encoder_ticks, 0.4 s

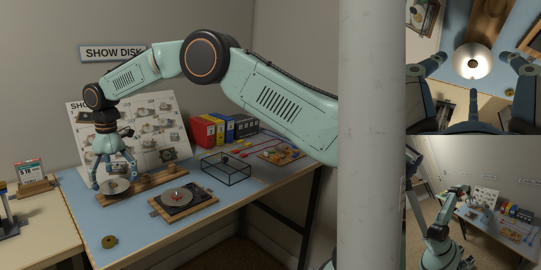R joints -24 47 58 -4 66 -148, 570 266 72, -1 0 -100, -99 11 1, 106, tips 0 -61 147, 53 30 147, -53 31 147. Torso joints 212. Base. Camera -146 457 464, 75 -56 -35, -60 -80 0
1771,2583,2708,2000,2798,366,106,0,-61,147,53,30,147,-53,31,147,212,0,0,2048

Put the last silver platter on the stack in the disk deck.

1771,2586,2713,2000,2789,367,106,0,-61,147,53,30,147,-53,31,147,212,0,0,2048
